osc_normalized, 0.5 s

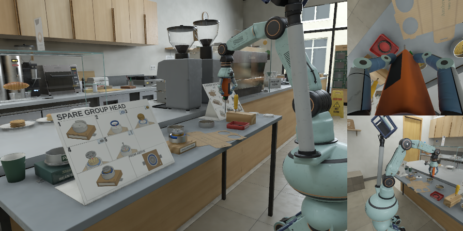R 476 -57 239, 0 0 -100, 88 48 0, 41, tips 0 -28 145, 23 13 144, -28 16 145. Base. Camera -464 1161 400, 75 -64 -19, -65 -76 -3

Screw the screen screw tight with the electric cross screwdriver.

[-0.068, 0.751, 0.027, -0.005, 0.009, 0.013, 0.62, 0.000, 0.000, 0.000, -0.008, 0.008, 0.000, -0.006, -0.006, -0.002, 0.000, 0.000, 0.000]
